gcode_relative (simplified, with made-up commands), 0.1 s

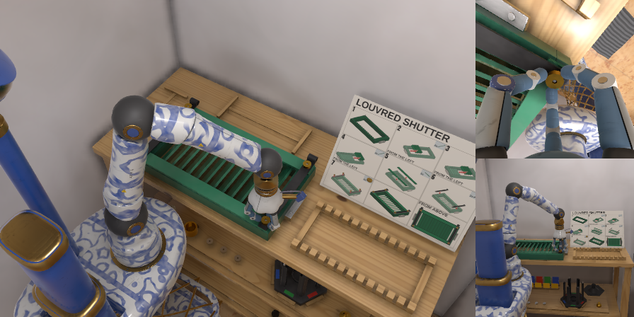R 288 -286 71, 0 -1 -100, -100 -1 0, 24, tips 0 -20 146, 20 7 146, -18 5 146. Base. Camera -328 -629 1220, 51 36 -78, 54 -84 -3

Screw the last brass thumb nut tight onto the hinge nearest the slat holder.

G91 G1 X0.0 Y0.0 Z0.0 A0.0 B0.0 C0.0 S26.9
M100 (middle) -1.6 0.3 0.2
